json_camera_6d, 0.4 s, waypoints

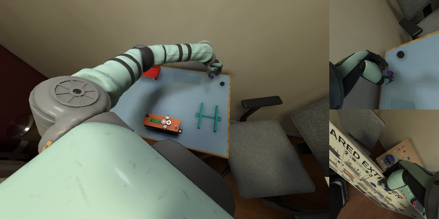R 541 279 23, -43 37 83, 90 24 36, 0, tips 13 33 103, 18 42 105, 4 43 104. L 282 -205 700, 8 45 89, -93 35 -10, 29, tips 13 -19 104, 20 -60 106, 5 -60 105. Base. Head 39 58. Camera 609, -8 -44 -89
{"right": {"position": [0.541, 0.279, 0.023], "rotation": [0.066, -0.898, 0.435, 0.901, 0.240, 0.360], "gripper": 0.000, "thumb": [0.013, 0.033, 0.103], "index": [0.018, 0.042, 0.105], "middle": [0.004, 0.043, 0.104]}, "left": {"position": [0.282, -0.205, 0.700], "rotation": [0.355, 0.821, -0.446, -0.932, 0.350, -0.097], "gripper": 0.029, "thumb": [0.013, -0.019, 0.104], "index": [0.020, -0.060, 0.106], "middle": [0.005, -0.060, 0.105]}, "base": [0.000, 0.000, 0.000], "head": [0.685, 1.015]}

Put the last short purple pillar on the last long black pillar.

{"right": {"position": [0.541, 0.278, 0.023], "rotation": [0.058, -0.899, 0.434, 0.901, 0.235, 0.366], "gripper": 0.000, "thumb": [0.020, 0.068, 0.080], "index": [0.015, 0.020, 0.092], "middle": [0.005, 0.029, 0.095]}, "left": {"position": [0.293, -0.215, 0.717], "rotation": [0.427, 0.793, -0.433, -0.900, 0.418, -0.122], "gripper": 0.029, "thumb": [0.013, -0.019, 0.104], "index": [0.020, -0.060, 0.106], "middle": [0.005, -0.060, 0.105]}, "base": [0.000, 0.000, 0.000], "head": [0.675, 1.014]}
